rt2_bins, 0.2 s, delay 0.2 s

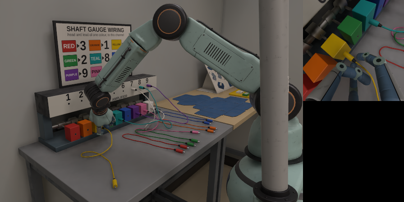R 601 137 904, 48 -44 -75, -87 -18 -46, 26, tips 0 28 101, 16 8 146, -16 9 146. Base. Camera -174 737 1295, 62 -74 -27, -77 -64 1

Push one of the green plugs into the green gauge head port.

0 113 127 142 129 129 124 208 128 128 128 128 128 128 128 128 128 128 128 128
